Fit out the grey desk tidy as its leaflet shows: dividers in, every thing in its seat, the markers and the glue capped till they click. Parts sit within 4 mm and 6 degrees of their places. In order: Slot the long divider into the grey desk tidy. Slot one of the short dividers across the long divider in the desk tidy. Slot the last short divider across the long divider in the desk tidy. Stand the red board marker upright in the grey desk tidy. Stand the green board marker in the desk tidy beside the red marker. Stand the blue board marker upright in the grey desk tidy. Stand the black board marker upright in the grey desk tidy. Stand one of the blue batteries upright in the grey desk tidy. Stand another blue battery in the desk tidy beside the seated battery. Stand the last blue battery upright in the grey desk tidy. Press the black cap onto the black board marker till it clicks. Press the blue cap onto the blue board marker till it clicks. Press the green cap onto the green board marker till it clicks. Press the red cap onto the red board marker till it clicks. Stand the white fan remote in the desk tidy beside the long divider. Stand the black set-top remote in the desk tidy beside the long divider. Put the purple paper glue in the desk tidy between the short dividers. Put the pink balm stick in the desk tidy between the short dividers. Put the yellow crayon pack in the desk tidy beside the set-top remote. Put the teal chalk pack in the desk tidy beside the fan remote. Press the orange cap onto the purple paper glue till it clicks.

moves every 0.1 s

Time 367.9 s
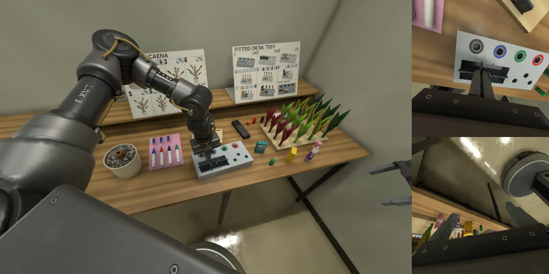C547 R650627306461591515463500407110e651548241 L502637343511599503594488532003e441536351 E522547

L503504502498500508500
L503504502498500508500
L503503502499500508500
L502504501
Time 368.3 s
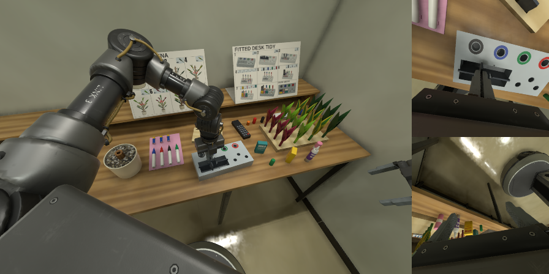C547 R650627306461591515463500407110e651548241 L503638344501600500595499532003e450535350 E522547

L501505501
L500506501500500500500
L500506501
L500507501
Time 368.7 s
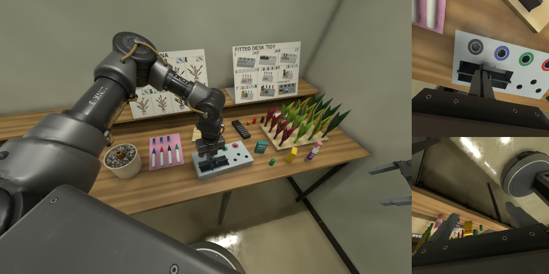C547 R650627306461591515463500407110e651548241 L503640344500600500595500532003e452537350 E522547

L500506501
L500506501
L500506501
L500506501
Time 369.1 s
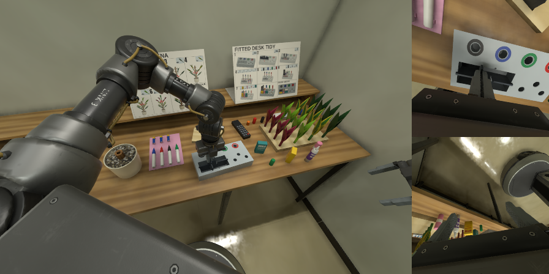C547 R650627306461591516463500407110e651548241 L503643344500600500595500532003e453539350 E522547

L500506501
L500506501e502500500
L500506500
hold
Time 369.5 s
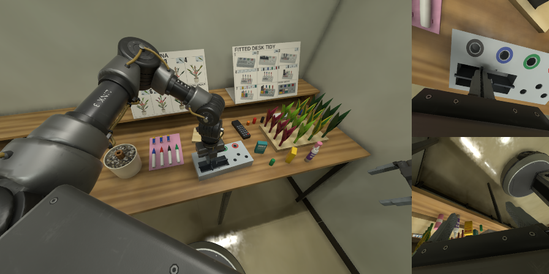C547 R650627306461591515463500407110e651548241 L503645344500600500595500532003e454540350 E522547

hold
hold
L500500500500500500510
L500500500500500500506
hold
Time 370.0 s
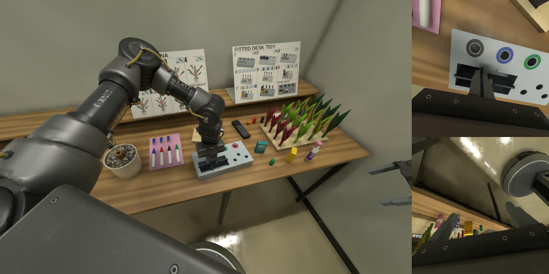C547 R650627306461591515463500407110e651548241 L503645344500600500595500532008e454540350 E522547

hold
L500499500
L500488500
L500474500
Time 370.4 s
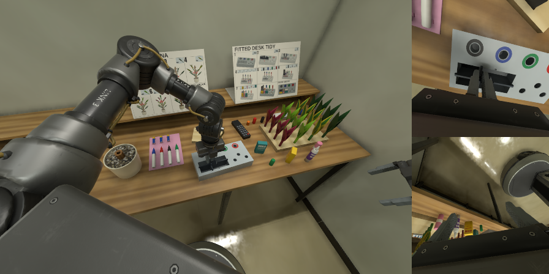C547 R650627306461591515463500407110e651548240 L503644344500600500595500532008e454539350 E522547

L500462502500498500500
L500456506500495500503
L501458515500488499500
L501465525500480499504
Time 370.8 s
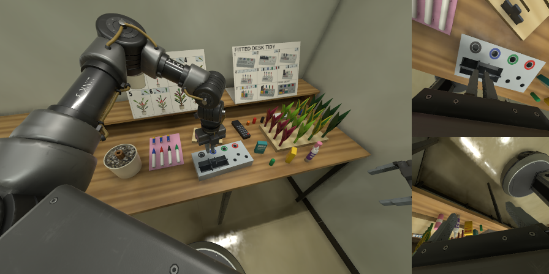C547 R650627306461591515463500407110e651548241 L503628346501600500592499539011e449528348 E522547

L501477533499474499500e493488497
L502487537499471499503
L501494538500469499500
L501498537500469500500
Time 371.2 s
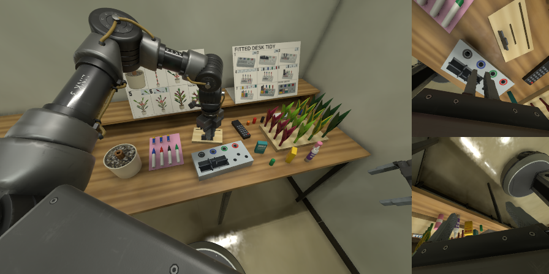C547 R650627306461591515463500407110e651548241 L504621360502600500570499571016e448526348 E522547

L501501538500469500500
L501503539500469500504
L500508537500470501500
L501514535500470501500
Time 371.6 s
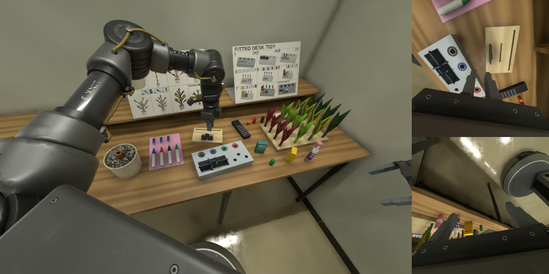C547 R650627306461591515463500407110e651548241 L504623377501600500529500596020e452531349 E522547

L501526528500476501500
L500536520501483501500
L500536511501491501500
L500528505501496501500e507517501
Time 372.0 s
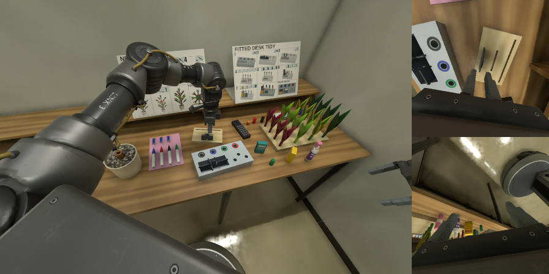C547 R650627306461591515463500407110e651548240 L504634384500600500508500600020e458542350 E522547

L500515501e504507500
L500505500500500500500
hold
hold
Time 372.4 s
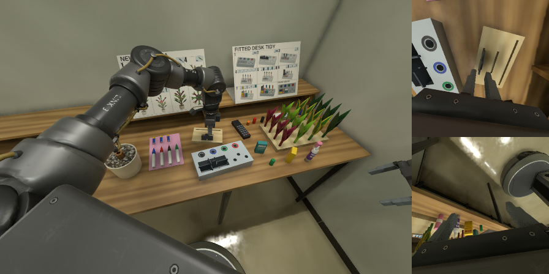C547 R650627306461591515463500407110e651548241 L504638385500600500507500600020e459544350 E522547

hold
L500509500
L500517500
L499521500
L500517501501500500480
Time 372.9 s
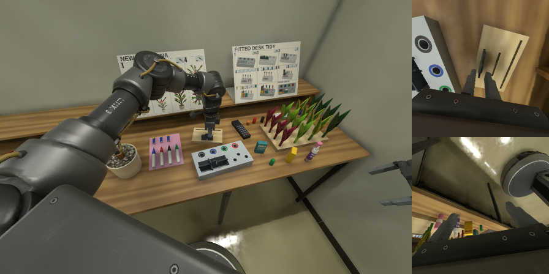C547 R650627306461591515463500407110e651548241 L504642385500600500507500600020e460548350 E522547

L500511500
L500504499
hold
L500498500
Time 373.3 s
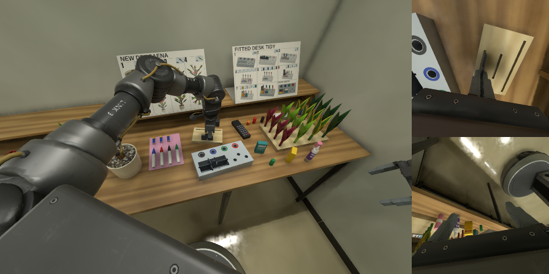C547 R650627306461591515463500407110e651548241 L504646385500600501507499600003e460550350 E522547

L500490500
L500480500
L500466497499502499500
L501458492499505500500
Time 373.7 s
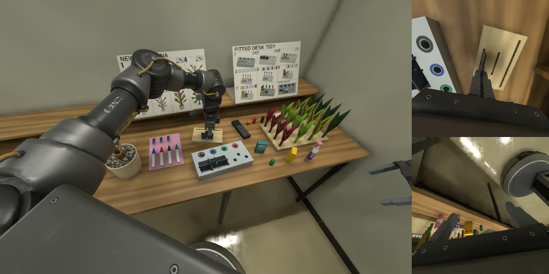C547 R650627306461591515463500407110e651548240 L504641385500600501507499600003e459545350 E522547

L505457482498513500500
L507463472497521501500e499467495
L508474464497527502500e502470494
L510482460497530503500
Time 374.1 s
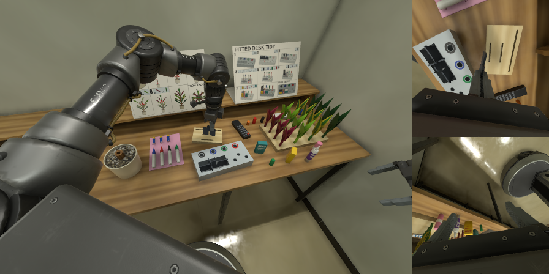C547 R650627306461591515463500407110e651548241 L507624375499600498533502594003e457532348 E522547

L510490457496531504500
L510492458495531504500
L510494459495531504500
L509496459495530505500
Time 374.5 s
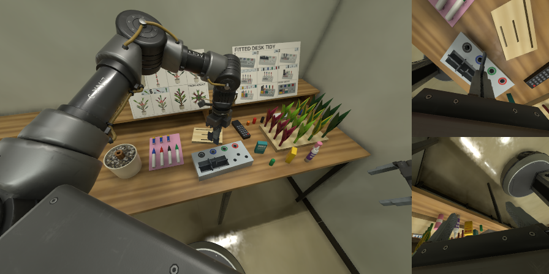C547 R650627306461591515463500407110e651548241 L510621360493600495565509575003e462526346 E522547

L508501460496530505500
L508507462496528505500
L506520470497522505500
L504531479498516504500e523515496
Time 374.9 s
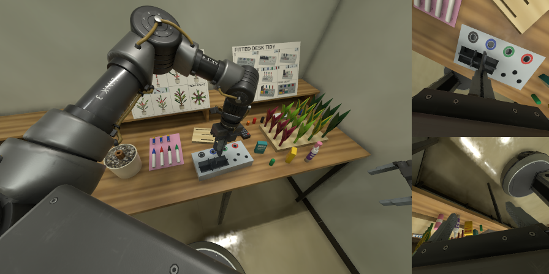C547 R650627306461591515463500407110e651548241 L514622345483598494589518543003e472526343 E522547

L501533488499509502500
L500526495499504500500
L499514499
L500505500500500500500
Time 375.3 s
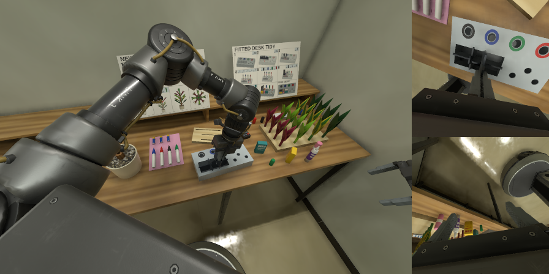C547 R650627306461591515463500407110e651548241 L514634340480598494592521532003e476532342 E522547

hold
hold
hold
L500501500
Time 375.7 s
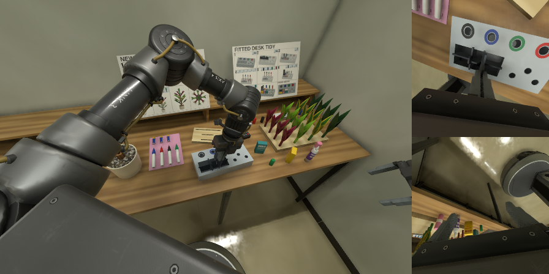C547 R650627306461591515463500407110e651548241 L514634340480598494592521532003e477532342 E522547

L500503500
L500505500
L500505500
L501503499
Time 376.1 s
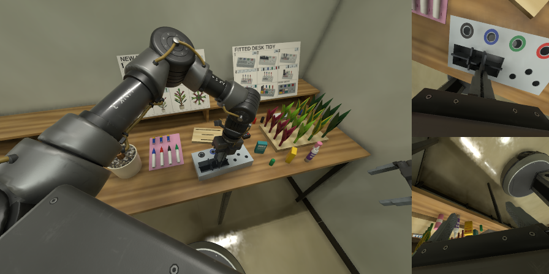C547 R650627306461591515463500407110e651548241 L515636340480598494592521532003e477534343 E522547

L502502499
L503501499
L502501500501500498500
L502501500501501497500
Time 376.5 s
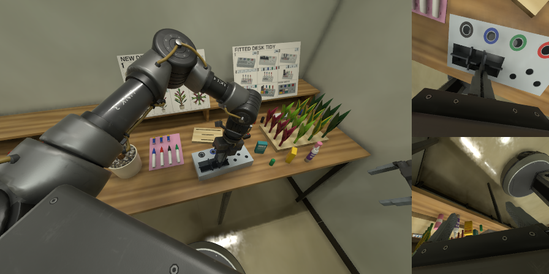C547 R650627306461591515463500407110e651549241 L515637340479598495592521532003e478534342 E522547

L501501500501501495500
L499502500502500493500
L498502500502500492500
L497502500502500492500
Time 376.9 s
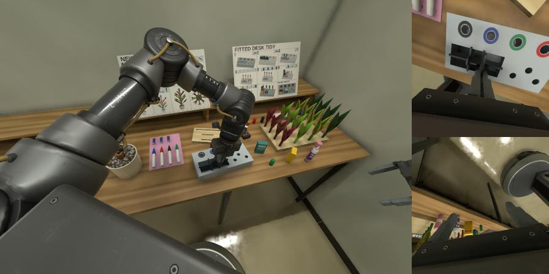C547 R650627306461591515463500407110e651549241 L514637340487599497594514532003e472534345 E522547

L497503500502500492500
L497504500502500492500
L498503499502500492500
L499503499501500494500
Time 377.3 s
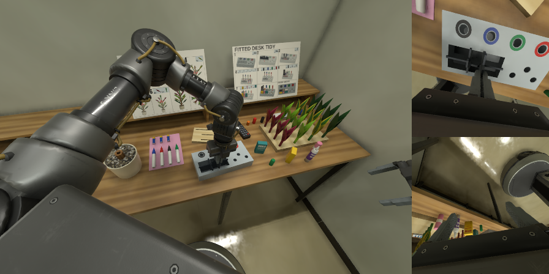C547 R650627306461591515463500407110e651548241 L513639339498600500595502532003e464535347 E522547

L499504500
L500506500
L500506500
L500506500
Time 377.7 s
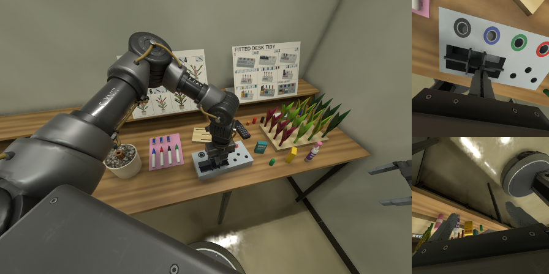C547 R650627306461591515463500407110e651548241 L513641339500600500595500532003e463537348 E522547

L500505500
L500506500
L500506500
L500506500
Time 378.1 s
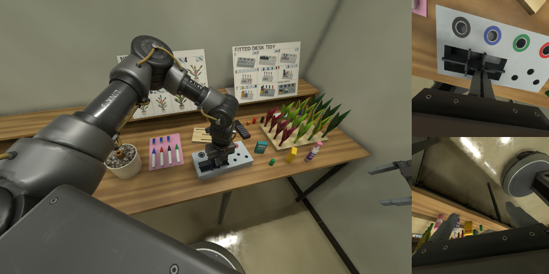C547 R650627306461591515463500407110e651548241 L513643339500600500595500532003e463539348 E522547

L500505500
L500505500
L500506500
hold
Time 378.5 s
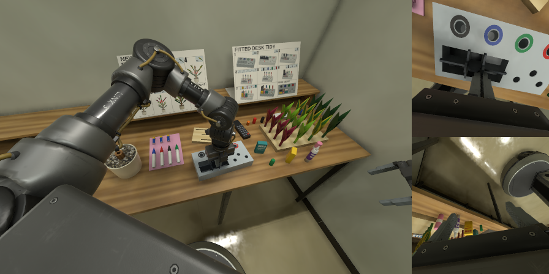C547 R650627306461591515463500407110e651548241 L513645339500600500595500532003e463540348 E522547

hold
hold
L500500500500500500510
L500500500500500500506
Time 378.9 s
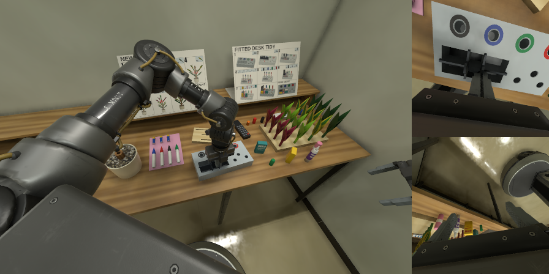C547 R650627306461591515463500407110e651548241 L513645339500600500595500532010e464541348 E522547

hold
hold
hold
hold
L500495500
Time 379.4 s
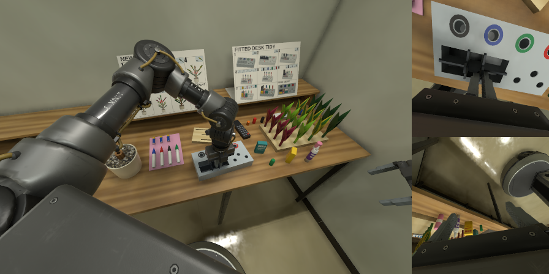C547 R650627306461591515463500407110e651548241 L513645339500600500595500532008e464541348 E522547

L500483500e498484498
L498469501e494475497
L493459502499500499500e484468497
L483459506496500499504
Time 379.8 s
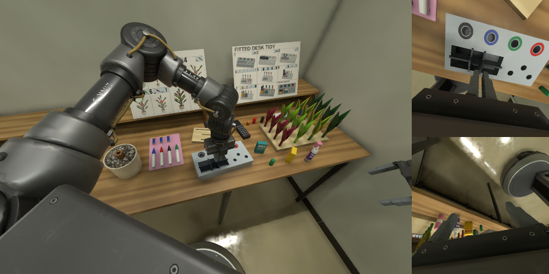C547 R650627306461591515463500407110e651548241 L511633340501600500595499532008e460532348 E522547

L469467512493501498500
L455478518491502497505
L445490521489502496500
L439496523488502496504e433503499
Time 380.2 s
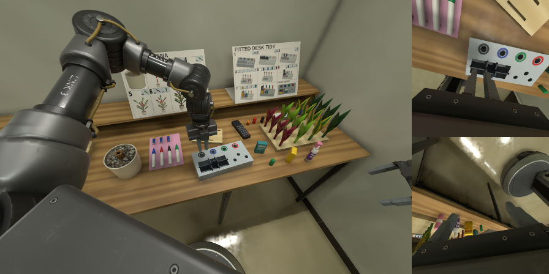C547 R650627306461591515463500407110e651548241 L493625347505599486595499530021e438527348 E522547

L438501523488502496500e440508496
L438502522488503497505e444513494
L437503522488503497500e452516493
L437504522489502497504e461518493
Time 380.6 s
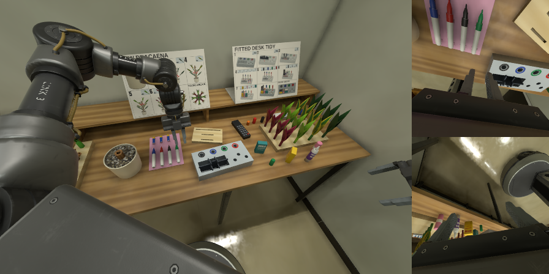C547 R650627306461591515463500407110e651548241 L471625355509596472596499527025e416531346 E522547

L436506522489502498500e473515495
L441512519490502498500e489514499
L450521517491502499500
L462530513493502500500
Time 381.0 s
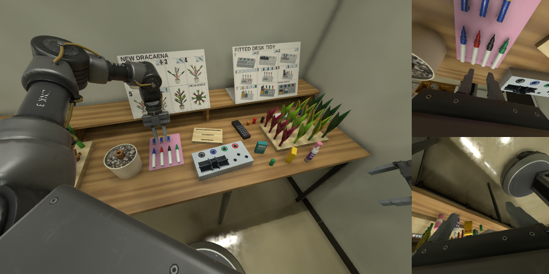C547 R650627306461591515463500407110e652549241 L447630363512590458597499525029e408538345 E522547

L478533508496502500500
L490530503
L497521500e502518502
L500514500e501515501
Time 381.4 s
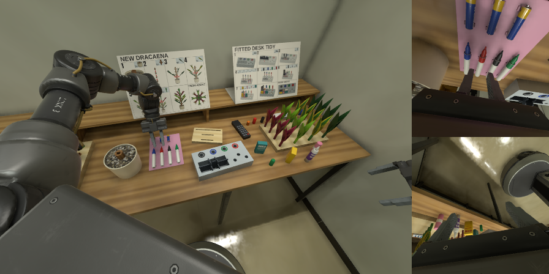C547 R650627306461591515463500407110e651549241 L441642365511588454597499523029e411546347 E522547

L500514500
L500515500
L500514500
L500509501
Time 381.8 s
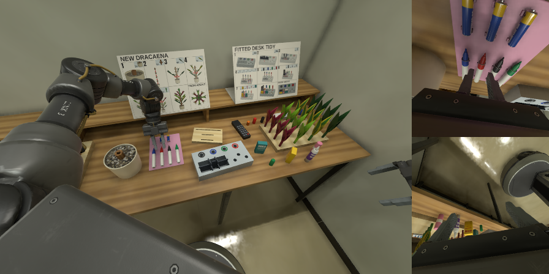C547 R650627306461591515463500407110e651549240 L441648365511588455597500523029e412550347 E522547

L500504500
L500501500
hold
hold
L500507500
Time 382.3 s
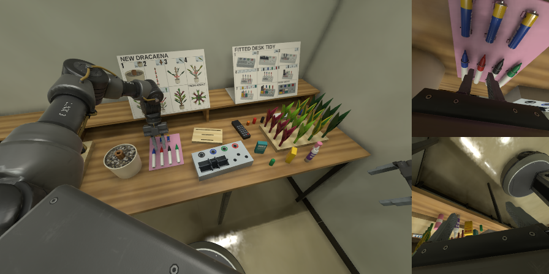C547 R650627306461591515463500407110e651548241 L441649365511588455597500523029e412551348 E522547

L500513500
L500516500
L500514500
L500509500500499500500
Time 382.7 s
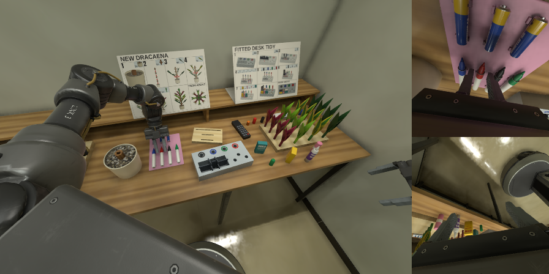C547 R650627306461591515463500407110e651549241 L441655365511588455597500523029e414555348 E522547

L500503500500499500470
hold
hold
hold
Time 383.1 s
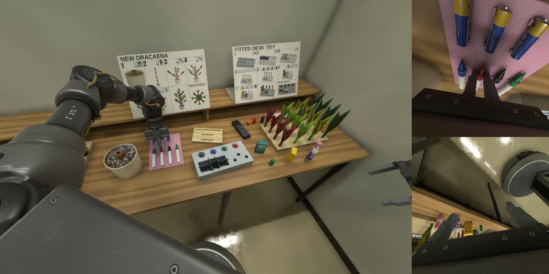C547 R650627306461591515463500407110e651549241 L441655365512588455597500524015e414556348 E522547

L500498500
L500492500
L502483500
L510471498504502499500
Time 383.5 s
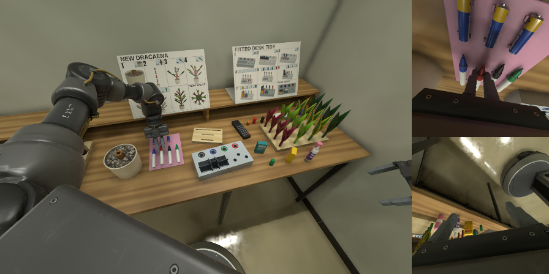C547 R650627306461591515463500407110e651549240 L442650365512589455597499524015e413554348 E522547

L522462496508505497500
L538461498515509494500
L553465503521513491500
L562470506524515490500
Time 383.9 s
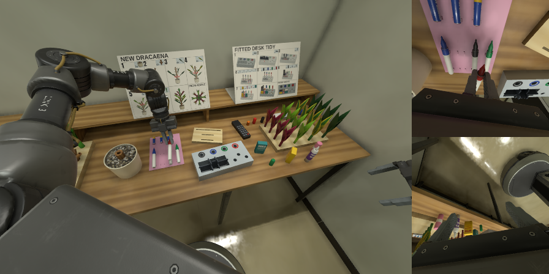C547 R650627306461591515463500407110e651549241 L458636365515596475599487508015e406543345 E522547

L566472508525516490500
L567474508526515490500
L566476507527515491500
L567477507528516491500e526489506
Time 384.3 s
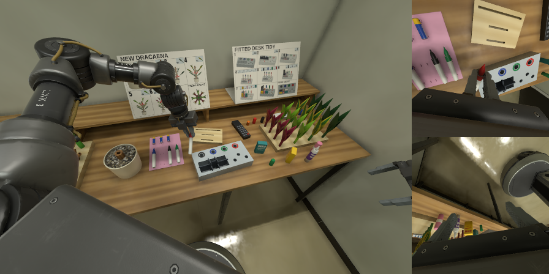C547 R650627306461591515463500407110e651549241 L485626368524597507595477480015e411538346 E522547

L569479507528516491500e532490507
L570482506529515491500
L570484505530515492500
L569487504530515493500
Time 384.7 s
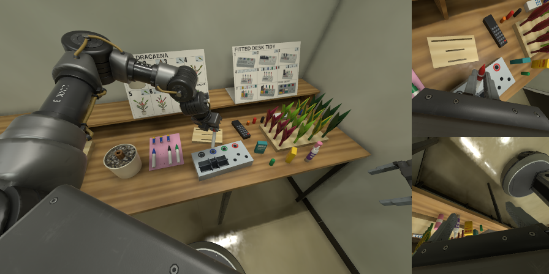C547 R650627306461591515463500407110e651548241 L513618371539584537585481452015e426535349 E522547

L567491503530514494500e550509506
L561499501528512495500e548515504
L550508499524509496500
L533517499516506498500
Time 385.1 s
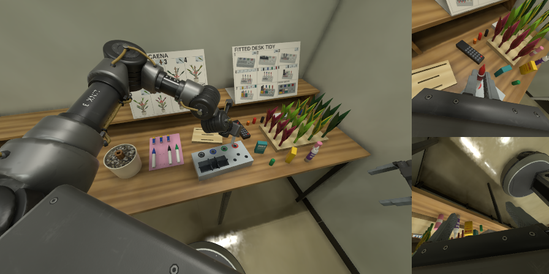C547 R650627306461591515463500407110e651548241 L536618371551564557576497435015e445541351 E522547

L516521501509503499500
L505516501
hold
L499501500
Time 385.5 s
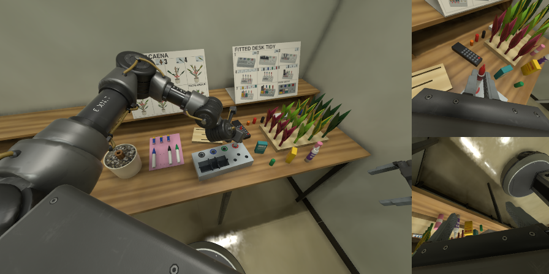C547 R650627306461591515463500407110e651548240 L539623371552561559575500434015e449548351 E522547

hold
hold
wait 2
L500502500
L501504501
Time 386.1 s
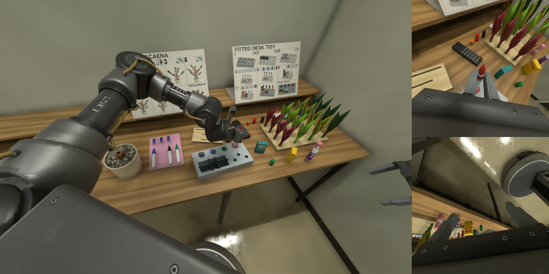C547 R650627306461591515463500407110e651548241 L538623371552562559575500434015e449548352 E522547

L501504501
L502503502
L501502502
L501501502
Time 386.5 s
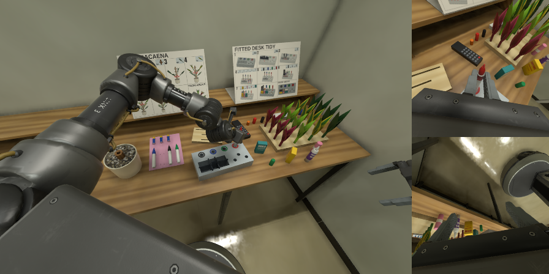C547 R650627306461591515463500407110e651548241 L539625372552562559575500434015e449549352 E522547

L500501500502500499500
L499502499504500497500
L498503497505500496500
L497502497504500496500
